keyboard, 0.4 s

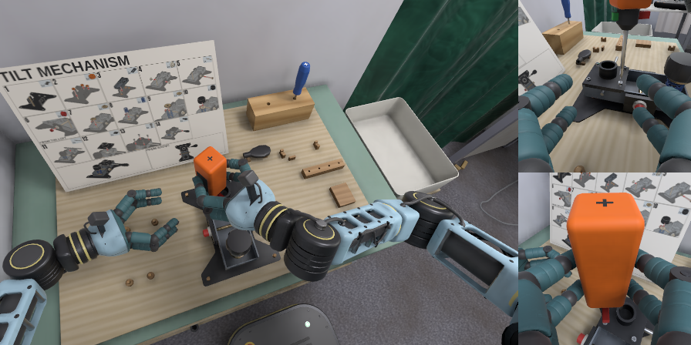R -37 461 233, -69 34 64, 68 0 74, 35, tips 18 -25 130, 19 26 131, -19 26 131, -19 -25 130. L -141 566 203, 81 22 55, 56 1 -83, 59, tips 19 38 131, 19 -38 131, -19 -37 132, -19 38 131. Base. Camera 692, 9 87 48, 99 -11 0

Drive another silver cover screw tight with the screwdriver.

R> f6 x15
